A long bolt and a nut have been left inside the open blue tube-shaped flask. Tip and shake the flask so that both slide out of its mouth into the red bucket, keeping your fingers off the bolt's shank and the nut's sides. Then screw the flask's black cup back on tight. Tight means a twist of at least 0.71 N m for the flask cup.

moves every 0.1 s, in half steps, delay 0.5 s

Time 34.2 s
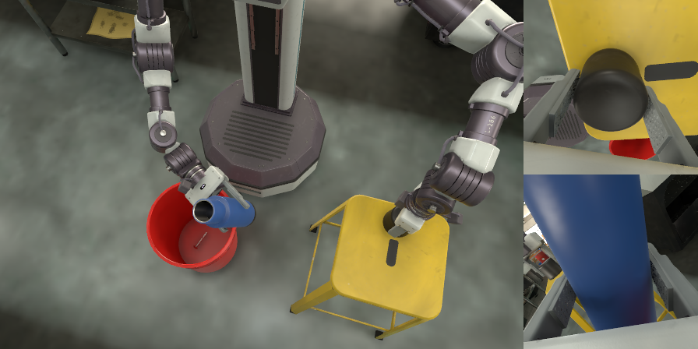C568 R478727308569498427430524433073e417699417 L580734309500600500440500420072e601632356

R499496501
R499496501500500500500
hold
hold
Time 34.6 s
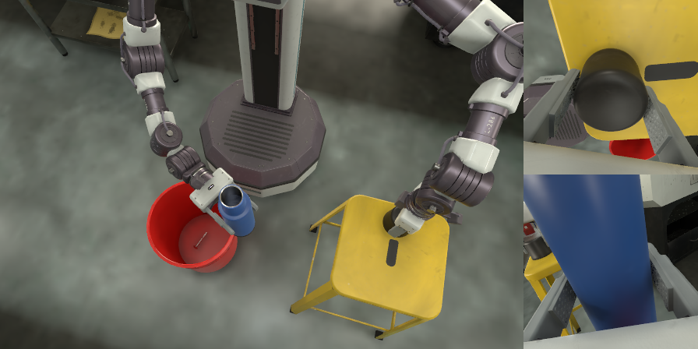C568 R482724306572500430430500428073e412697413 L580734309500600500440500420072e601632356

L497488503
L497476503
L496460501497498500500
L493446501497494500500
L479430496494484503500
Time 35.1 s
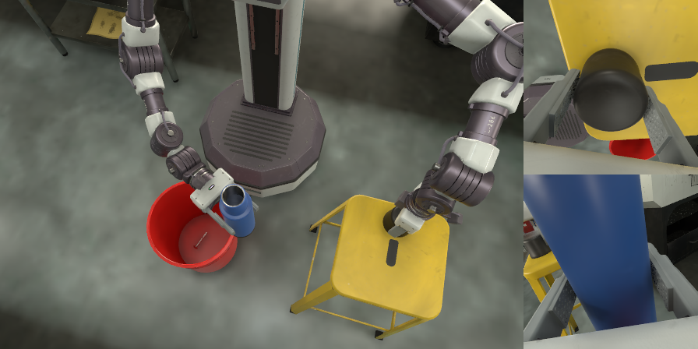C568 R482724306572500430430500428073e412697413 L580734309500600500440500420072e601632356

L463418489490474507500
L443418483484460510500
L431420479480448511500
L415424472476436516500
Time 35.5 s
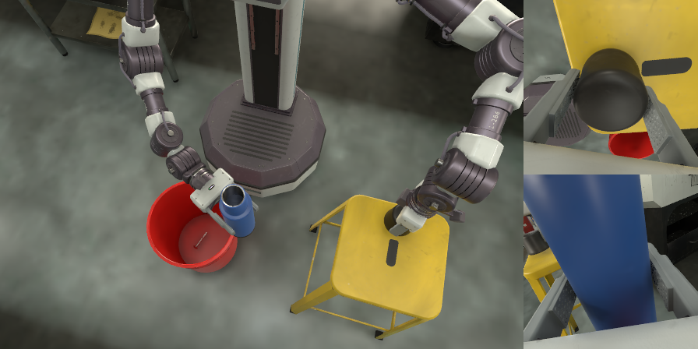C568 R482724306572500430430500428073e412697413 L580728309500600499442499419072e603629358

L405424468472428517500
L399424465470424518500e474490469
L400424468472422517500e456470448
L402428476479424516500e438452429
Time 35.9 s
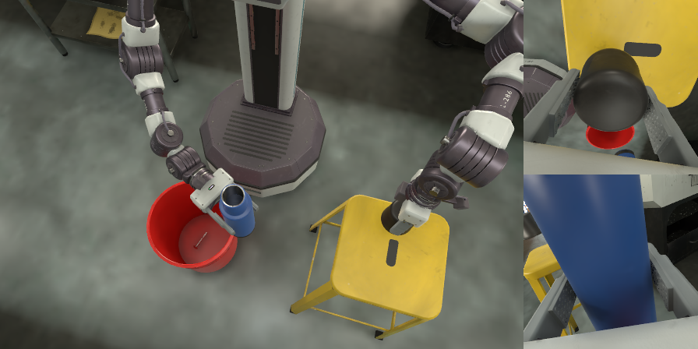C568 R482724307572500430430500428073e412697413 L570713305496599489464488408072e606625360

L404432489486428514500e415438421
L401436506500428514500e394420417
L397436519511426514500e377400423
L395438531523426514500e368394437
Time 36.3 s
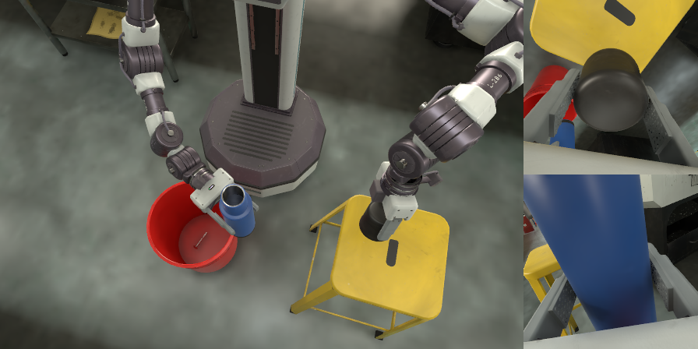C568 R482724306572500430430500428073e412697413 L552698298496595468514468406072e602622355

L394442541528430514500e375396458
L393444548533432515500e384406475
L393446548534432517500e395416489
L404450543531440517500e414430499
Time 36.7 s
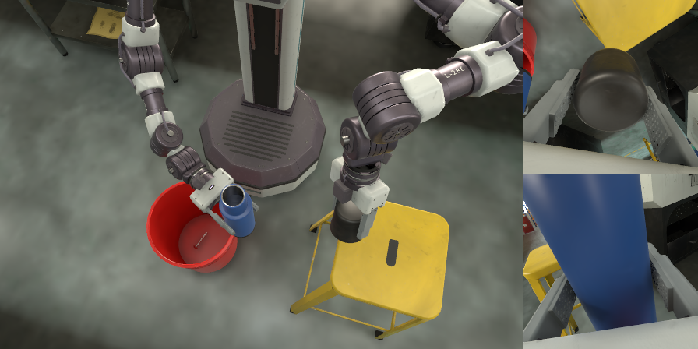C568 R482724306572500430430500428073e412697413 L530685298505594466563471428072e583607340

L421462534525454514500e436448504
L444472526517468511500e456466504
L462482518510478507500e472480503
L482490510506488503500
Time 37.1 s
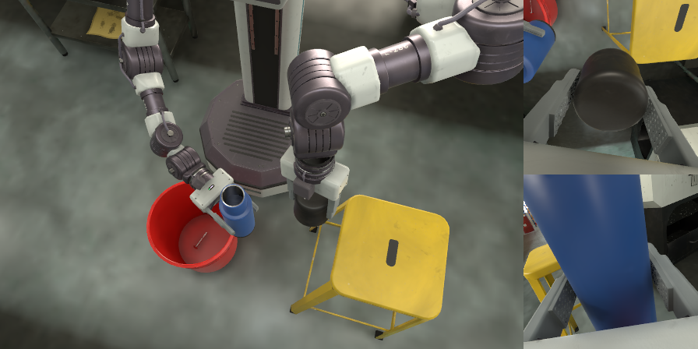C568 R482724306572500430430500428073e412697413 L512675305506599486589488456072e561588334

L492494506
hold
hold
hold
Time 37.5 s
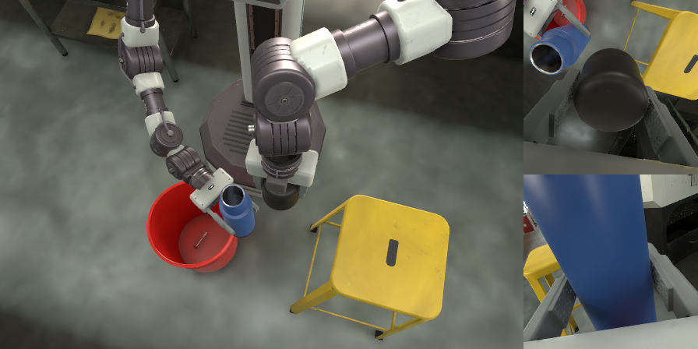C568 R482724307572500430430500428073e412697413 L500669310501600500598499480072e552579335

hold
hold
L501498501
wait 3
L487502504
L472508506
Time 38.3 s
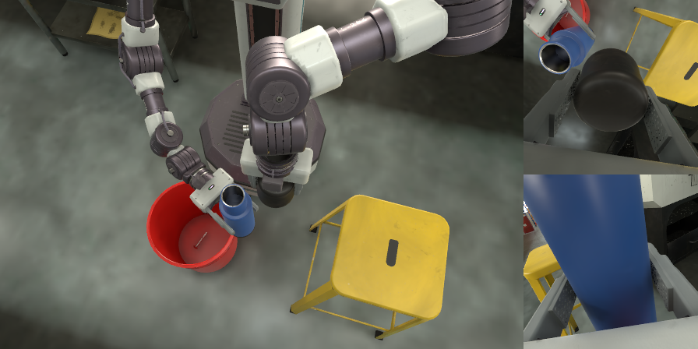C568 R482724306572500430430500428073e412697413 L499669310501600501598499480072e551579335

L446516509
L428522507
L419526507
L422526507499502501500
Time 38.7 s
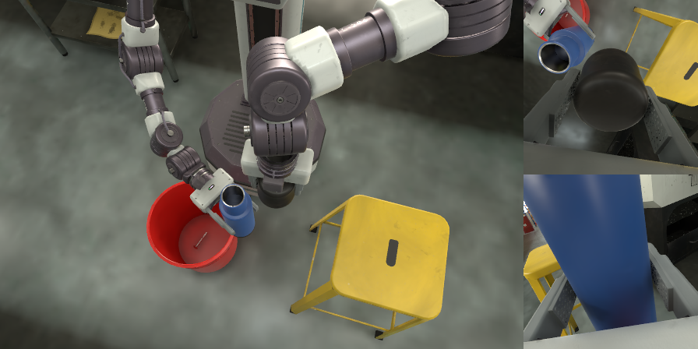C568 R482724306572500430430500428073e412697413 L499669310501600501598499481072e551579335

L436526507e439518493
L453526507e450516496
L475520506
L490514504
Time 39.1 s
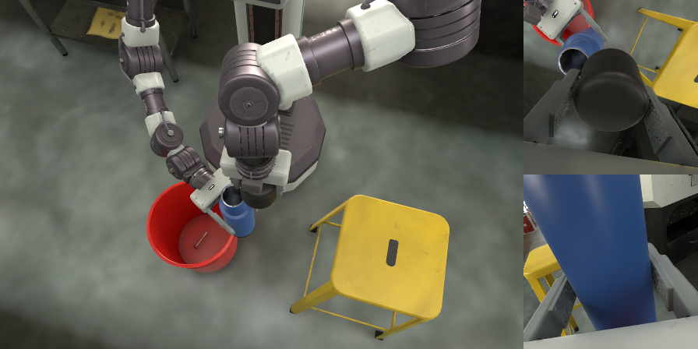C568 R482724306572500430430500428073e412697413 L487674311501600501598499480072e539582332

hold
hold
hold
hold
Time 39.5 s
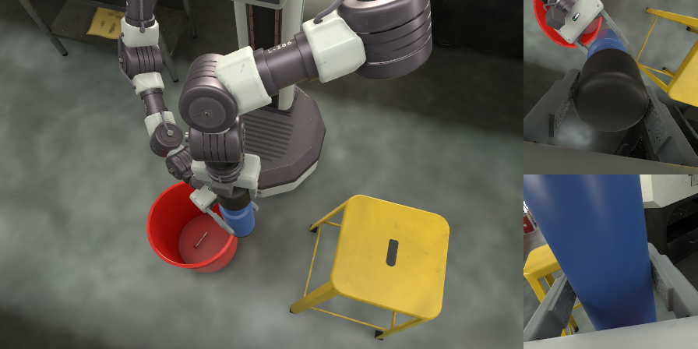C568 R482724307572500430430500428073e412697413 L477679312501600500598499480072e530585331

L500498503
L500502503
L501508501501498499500
L501510501
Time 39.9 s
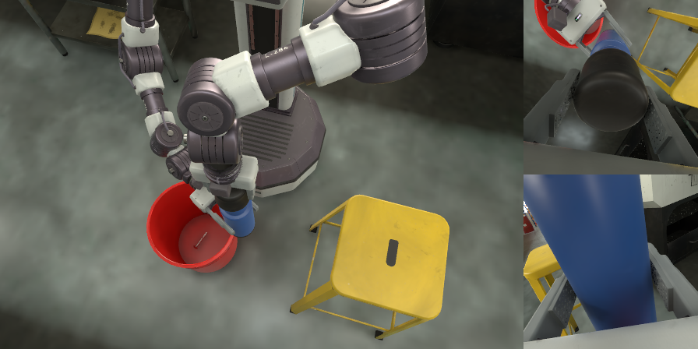C568 R482724307572500430430500428073e412697413 L477680312500600500598500480072e530586331

L501512501
L500512503
L500512503
L500510503
L500510503
L501510504
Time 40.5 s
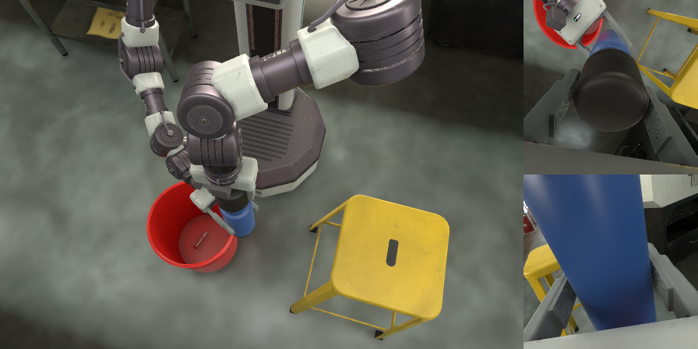C568 R482724306572500430430500428073e412697413 L477681312501600501598499481072e529587331

L501510504
L501510501
L501512501
L500512503
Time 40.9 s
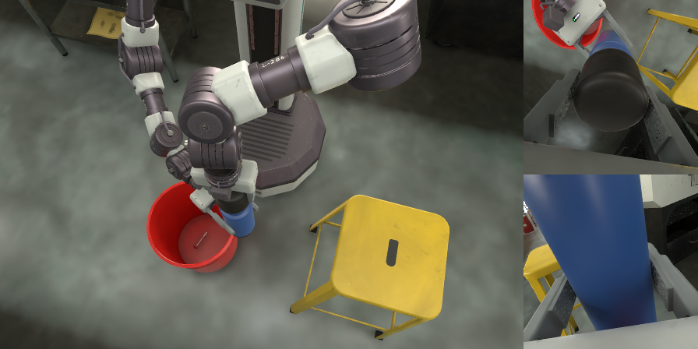C568 R482724307572500430430500428073e412697413 L477684312501600501598499481072e529589330

L500510503
L500510503
L500510503
L500512503
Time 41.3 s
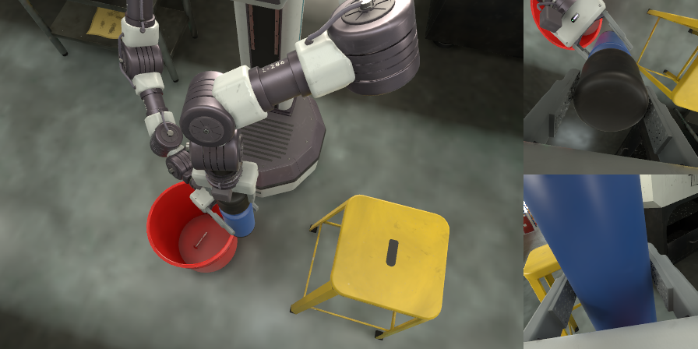C568 R482724307572500430430500428073e412697413 L477686312501600501598499481072e529590329

L501510501
L501510501
L500510503
L500510503
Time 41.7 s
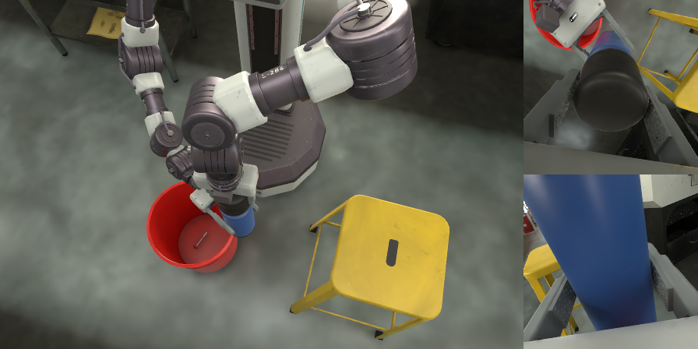C568 R482724307572500430430500428073e412697413 L477689312501600501598499481072e528592329

L501512504
L501512504
L500512503
L501510501
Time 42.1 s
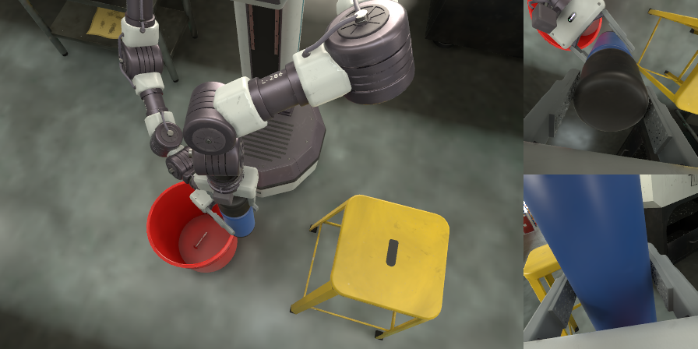C568 R482724307572500430430500428073e412697413 L477691312501600501598499481072e528594328

R501496501 L500496503
R501494501
hold
hold
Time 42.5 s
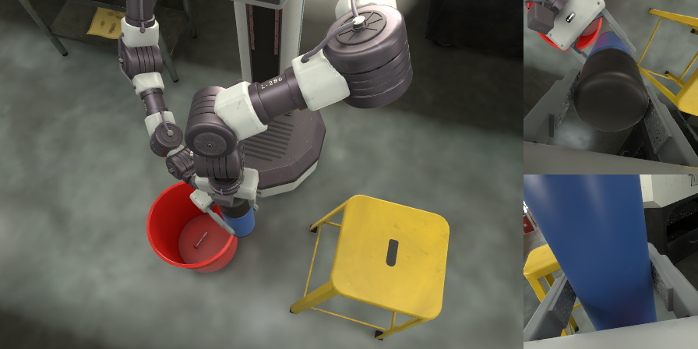C568 R482724307572500430430500428073e412697413 L477694312501600501598500481072e528596328

L501498501
hold
L501498501500510500500
L500500503500546500500
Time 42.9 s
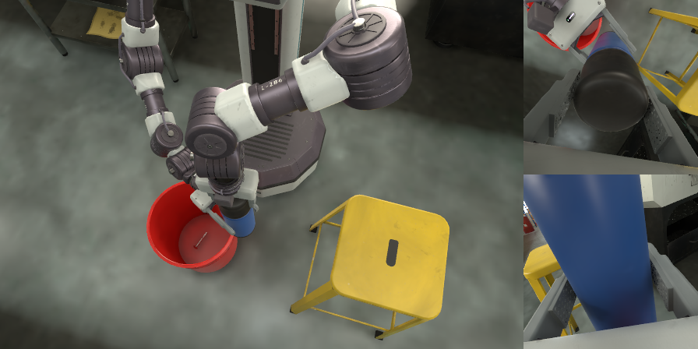C568 R482724307572500430430501428073e412697413 L477694312501600501598499481072e528595328

L500502503500584500500
L500502503500608500500
L501504504500612500500
L501504504500612500500
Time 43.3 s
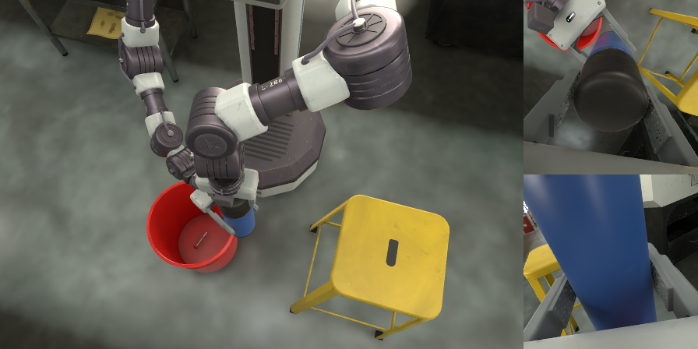C568 R482724307572500430430500428073e412697413 L477694312501600501598499479072e528596328

L503502503501612501500
L501500501501612501500
L500500503501612501500
L500502503500612500500
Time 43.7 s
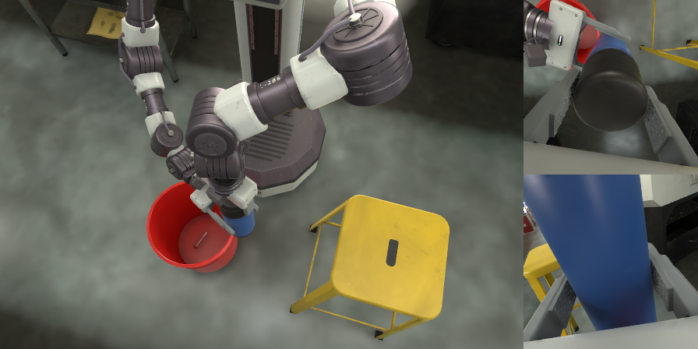C568 R482725307572500430430501428073e413697413 L477694312501600501567500426072e527593329

L500502506501612499500
L501502504501612499500
L501502504501614499500
L501502504503612500500
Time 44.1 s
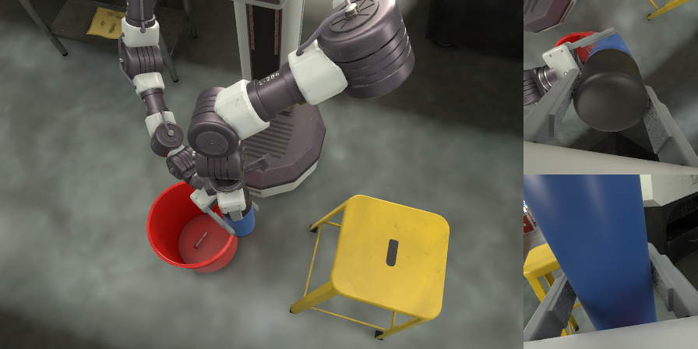C568 R482725307572500430430501428073e413697413 L477694312500600501498501400072e526590330

L503502506501612499500
L503502506501612499500
L503502506501612499500
L503502503501612499500
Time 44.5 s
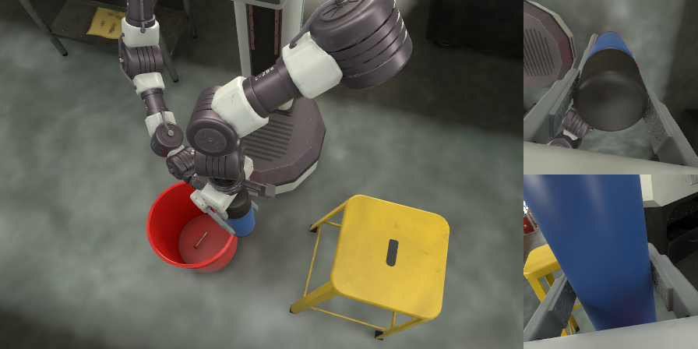C568 R482725307572500430430501428073e413697413 L477695312500600500430501428072e524587331

L503502503501612499500
L503502503501612499500
L503502503501612499500
L503500503500614497500
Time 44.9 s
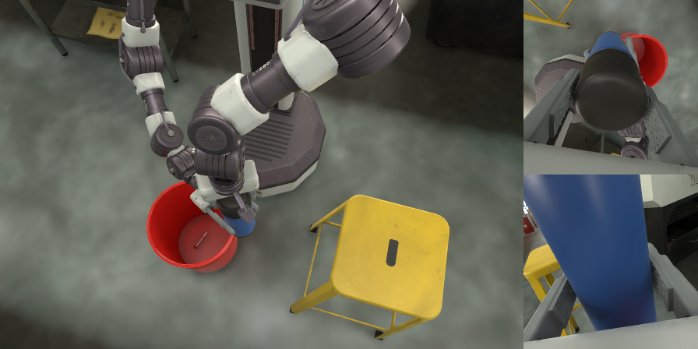C568 R482724307572500430430501428073e413697413 L477695312500600500400500495072e522584333

L503502503500614497500
L503502503500612497500
L503502503501612499500
L503500503499612499500
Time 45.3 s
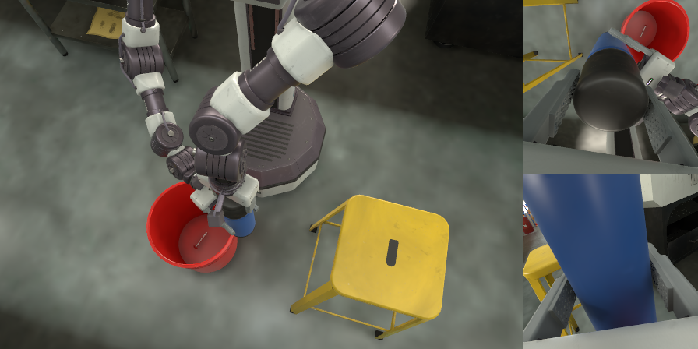C568 R482724307572500430430501428073e413697413 L477695312500600501423499564072e519581334

L503500503499612499500
L503502503499612499500
L503502500501612499500
L503500500501610499500
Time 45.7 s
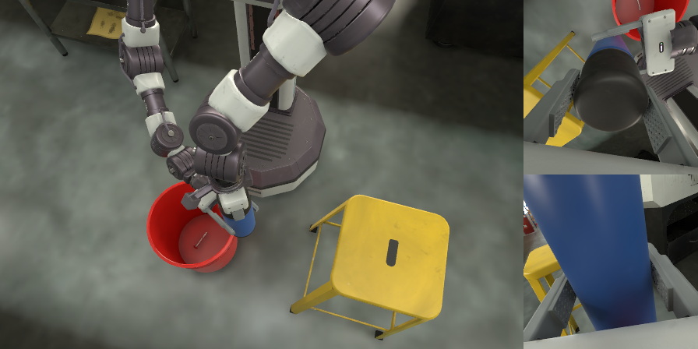C568 R482724307572499430430501428073e413697413 L477695312500600501488499599072e516578337

L501500501500612500500
L503502503500600500500
L503502503500570500500
L501500501499544499500
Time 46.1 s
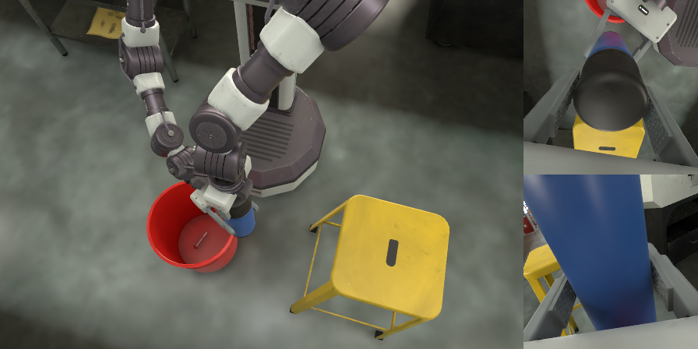C568 R482724307572500430430500428073e413697413 L477695312500600501559499581072e515578337

L501500501499530499500
L501500501499528499500
L501502501500528500500
L501502501500528500500
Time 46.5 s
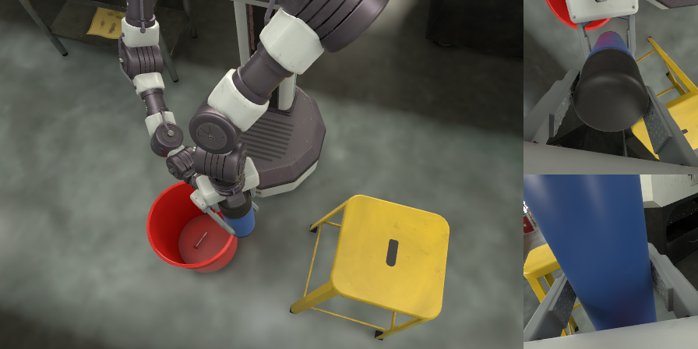C568 R482724307572500430430500428073e413697413 L477695312500600501596499529072e515578337

L503502503499528499500
L501500504499528499500
L501500504499522499500
L500502503501516499500
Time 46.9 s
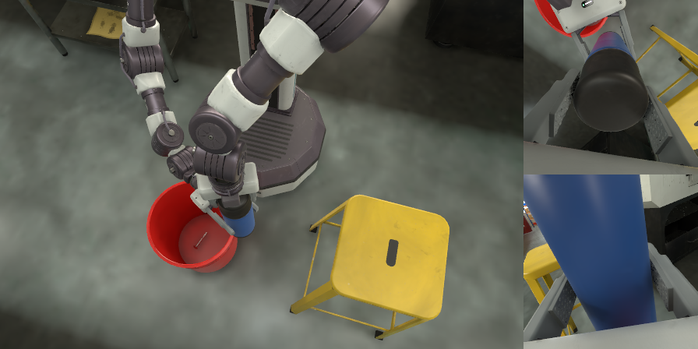C568 R482725306570500429429500430073e413697413 L477695312500600501599500512072e515578337

L500502503501514499500
L500502503500514500500
L501502504500514500500
L501500504500512500500
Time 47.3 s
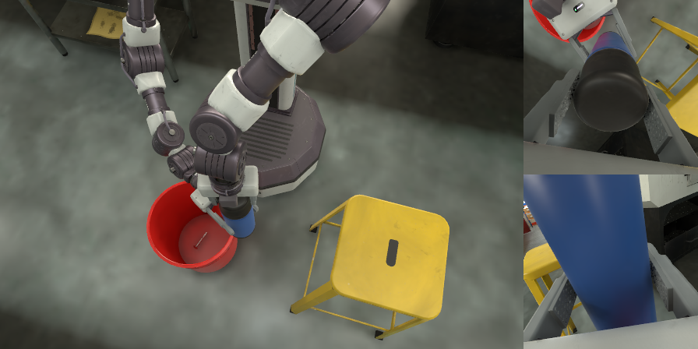C568 R482725306570500429429500430073e413697414 L477695312501600500600499497072e515578337

hold
R500498503500500500500 L500498503500500500500
hold
hold
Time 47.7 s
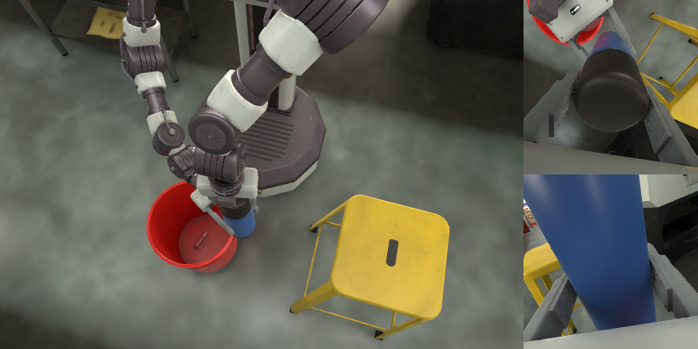C568 R482725306570500428428500430072e413697414 L477695312501600500600499492072e515578337

hold
hold
L501498501500498500522
hold
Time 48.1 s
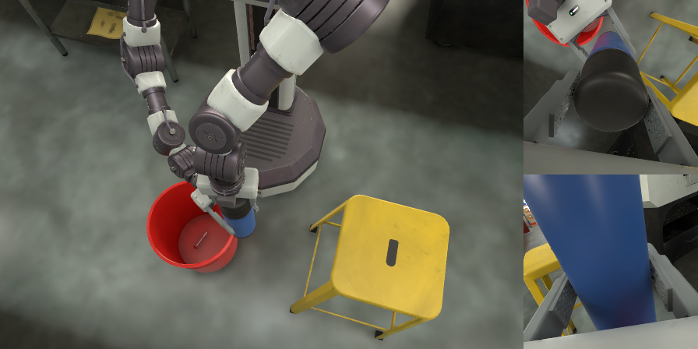C568 R482725307570500428428500430072e413697414 L477695312501600500600499490072e515578337

hold
hold
hold
hold
hold
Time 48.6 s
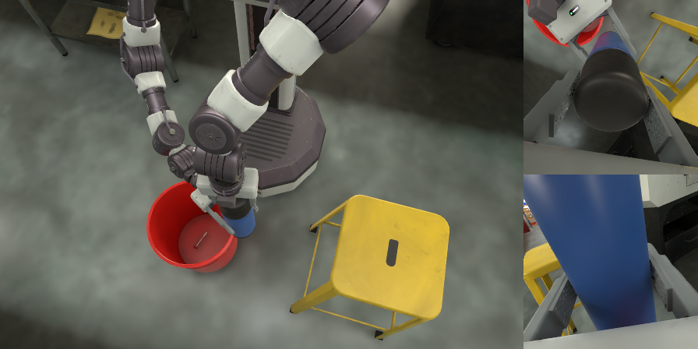C568 R482725306570500428428500430072e413697414 L477695312501600501600499491077e515578337

L500498503499488501500e506510494
L500498503499472501500e517520486
L500500503499446501500e535540473
L500500503500420500500e544556467
L500500503501404501500e547564467
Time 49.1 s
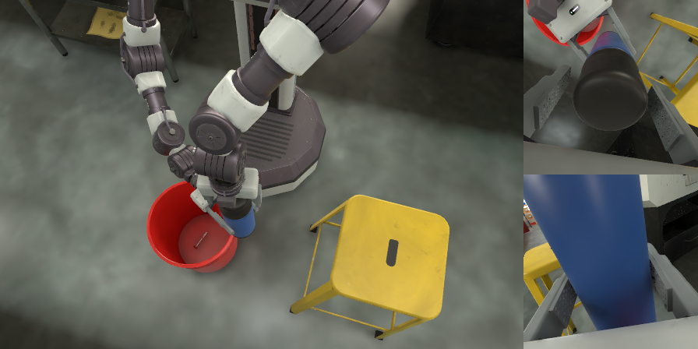C568 R482725306570500428428500430072e413697414 L477695312501600501600499491094e515578337

L500500503504400504500
L497500506511398511500
L493500507517394520500
L490498504518392530500
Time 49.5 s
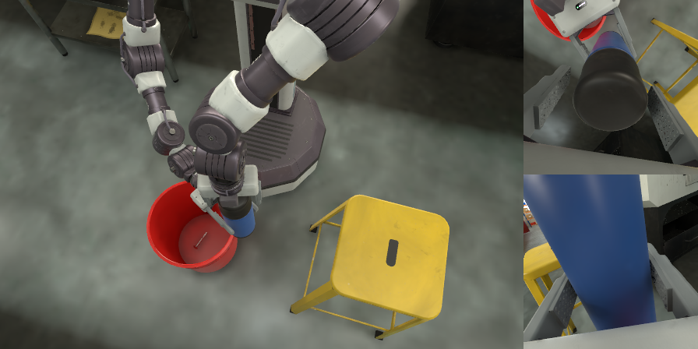C568 R482725307570500428428500430072e413697414 L477695312500600500597500523094e521584333

L487498501517392537500
L487496496510394541500
L487494493503398542500
L489492489494402540500
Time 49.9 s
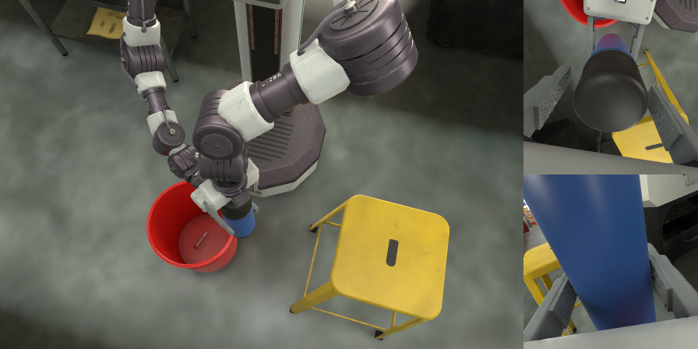C568 R482725306570500428428500430072e413697414 L476696312494600504567501574094e532593328

R499496501 L490494487489402540500e561542510
L494494489487418533500e531530506
L499494493490440524460e508522500
L499494496494466514460
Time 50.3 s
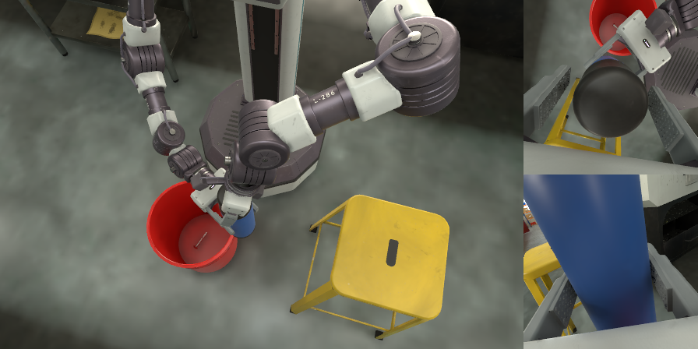C568 R482725306570501428428500430072e413697414 L474696311468595499501501600094e553603328

L497498500497486506460
L499498501499498501460
L500498503499502499460
L500498503500502500490
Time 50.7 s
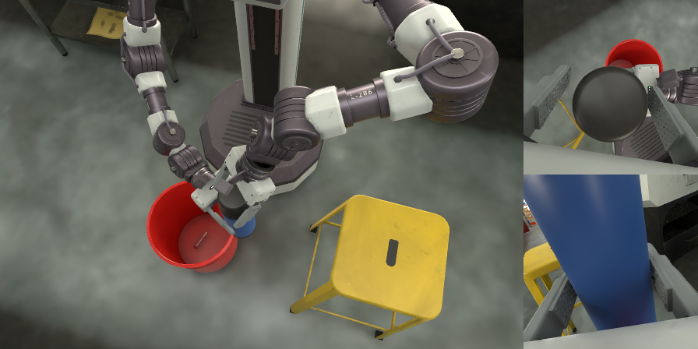C568 R482725306570501428428500430072e413697414 L473695309456584470444501583094e561609329

L500498503500500500490
L500498503500500500490
hold
hold
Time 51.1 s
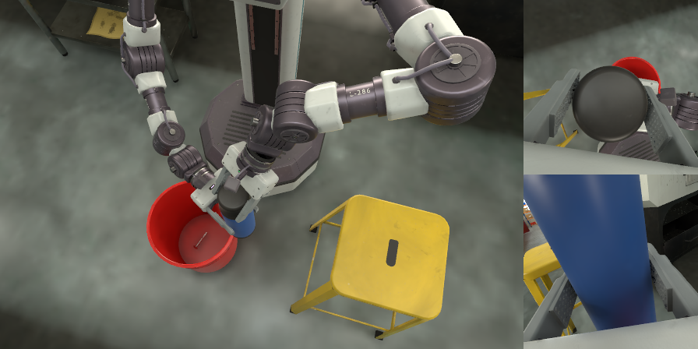C568 R482725306570500428428500430072e413698414 L473694308456582464436499577072e561610329

hold
hold
R500496503500500500532
hold
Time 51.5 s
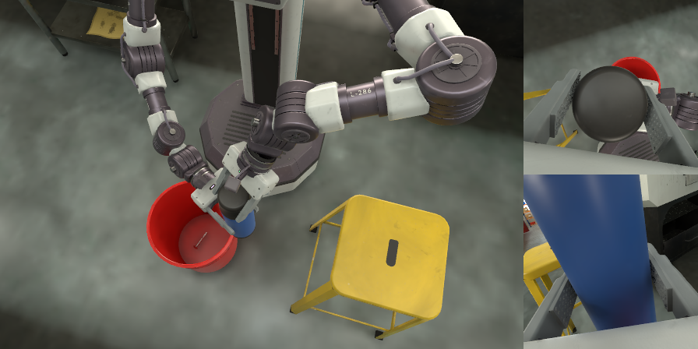C568 R482725306570501428428500430072e413698414 L473694308455582464436499577071e561610329

hold
hold
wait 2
R496500507
R486498517e483496506
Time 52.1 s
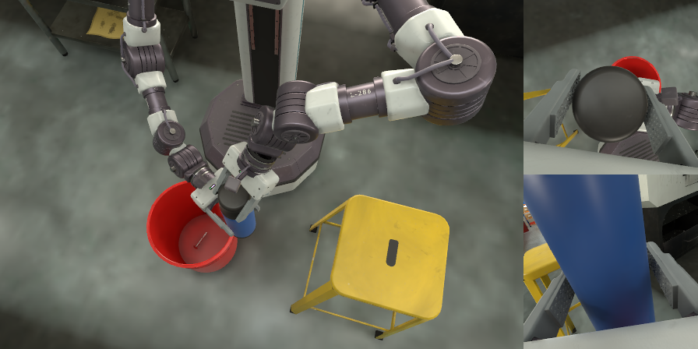C568 R482724306569501428428500431089e413698414 L473695308456582464436499577071e561611329

R470498533e465494521 L503494500
R449496554e446496545 L511490494499496499500
R431498572 L525484486499490499500
R421498585 L544472476499484499500
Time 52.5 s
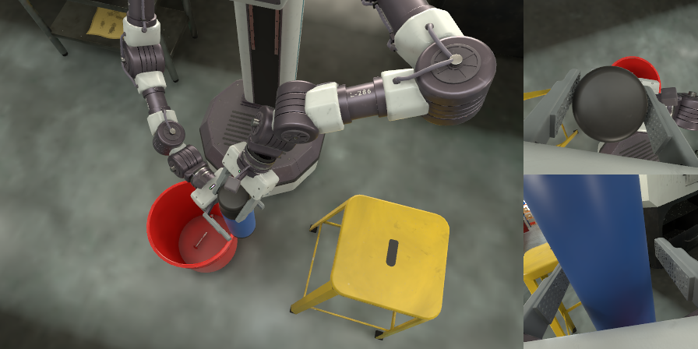C568 R482725307570501428428500430104e413698414 L473695308456582464436499577071e561611329

R425496581 L564462462500476500500
R445496561 L588450446500468500500
R466496537 L607444435500462500500
L620438428499458499500
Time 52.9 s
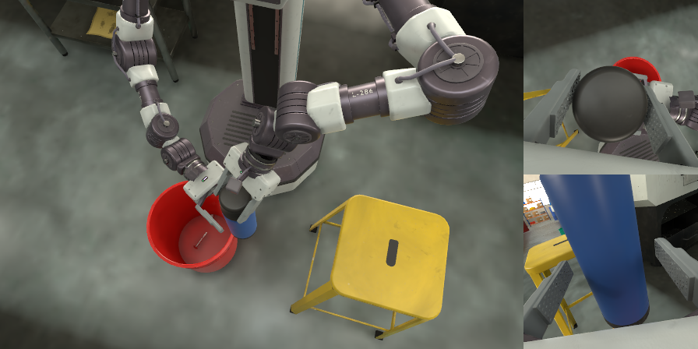C568 R473725315569501428428500431104e403697423 L475694307457582462434500575071e562610330

L621442429499458499500e554466534
L620446433499460499500e552472535
L620456439497462500500e552486535
L623468445497464500500e552498535
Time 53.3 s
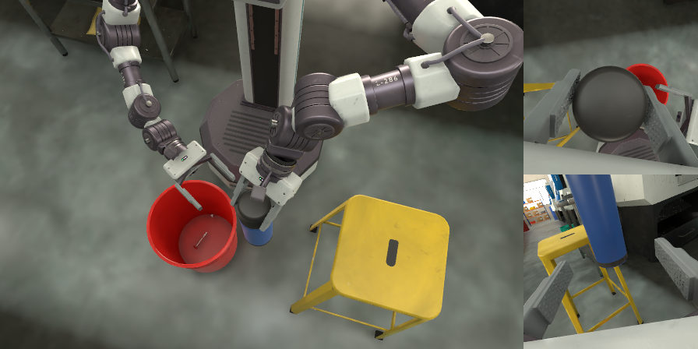C568 R462724327569501428428500431104e394695435 L490685297465582455421500561071e573605334

L623478450497468500500e548504534
L626488456499470499500e545506534
L624492460499472499500
L626494461500472500500
